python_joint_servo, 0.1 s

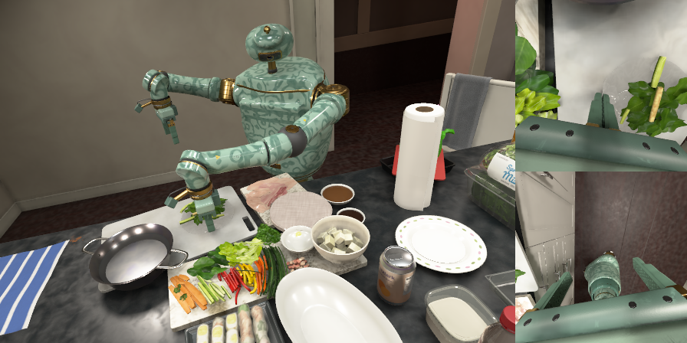R joints 130 63 -97 118 -114 124 -143, 421 -290 149, 0 0 -100, -42 -91 0, 110. L joints 98 6 -78 42 119 -118 37, 654 103 25, -1 -1 -100, -61 -79 1, 1. Torso joints 254. Camera 1096 681 614, -66 -55 -51, -57 81 -13
right.servo_j([2.265, 1.106, -1.696, 2.063, -1.983, 2.170, -2.488])
right.gripper.move(0.110)
left.servo_j([1.714, 0.103, -1.356, 0.729, 2.084, -2.062, 0.649])
left.gripper.move(0.001)
torso.move(0.254)

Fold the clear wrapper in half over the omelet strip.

left.servo_j([1.743, 0.099, -1.351, 0.733, 2.120, -2.105, 0.683])
left.gripper.move(0.004)
